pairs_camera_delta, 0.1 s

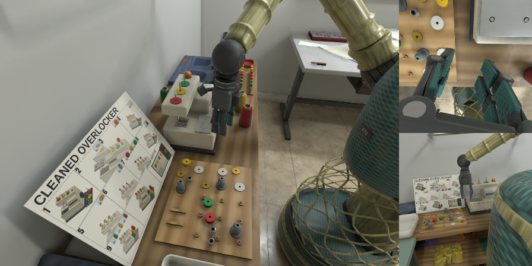R 77 -28 714, 0 75 67, 45 -60 66, 45. Base. Camera 617, 0 -75 -66

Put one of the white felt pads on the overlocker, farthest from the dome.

position x=+20 y=+48 z=-18 rotation rx=-0.3 ry=+0.0 rz=+0.0 | base forward=+0 left=+0 turn_left=+0.0
